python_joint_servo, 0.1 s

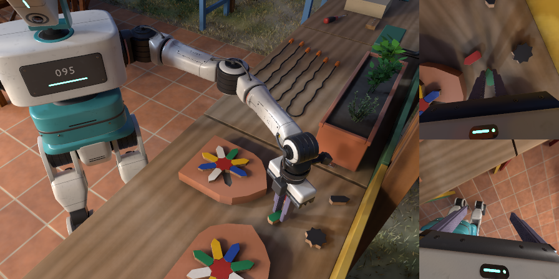R joints 158 49 -117 107 -42 105 -126, 320 -240 1155, 0 0 -100, 0 -100 0, 128. L joints 88 39 -90 39 -90 89 95, 600 447 847, -1 0 -100, 100 9 -1, 21. Torso joints 300. Base. Camera 984 56 1620, -66 29 -70, 39 92 1
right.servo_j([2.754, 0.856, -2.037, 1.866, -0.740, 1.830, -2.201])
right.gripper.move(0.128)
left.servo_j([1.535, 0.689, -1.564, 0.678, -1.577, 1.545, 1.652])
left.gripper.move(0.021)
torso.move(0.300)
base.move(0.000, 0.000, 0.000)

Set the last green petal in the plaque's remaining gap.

left.servo_j([1.584, 0.702, -1.559, 0.702, -1.579, 1.593, 1.580])
left.gripper.move(0.011)
